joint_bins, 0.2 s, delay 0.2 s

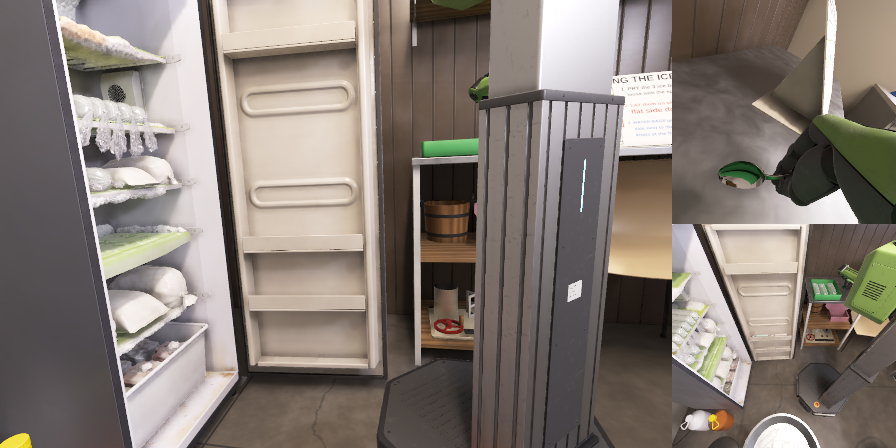R joints 20 44 59 -93 111, 400 -640 915, 8 -14 -99, -64 -77 6, 0, tips 14 45 122, 21 49 125, 4 53 124, -12 51 120. Torso joints 813. Base. Camera -476 668 882, 85 -50 -19, -51 -86 -5

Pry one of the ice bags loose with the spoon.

128 128 129 127 128 0 128 128 128 128 128 128 128 128 128 128 128 128 128 128 128 128
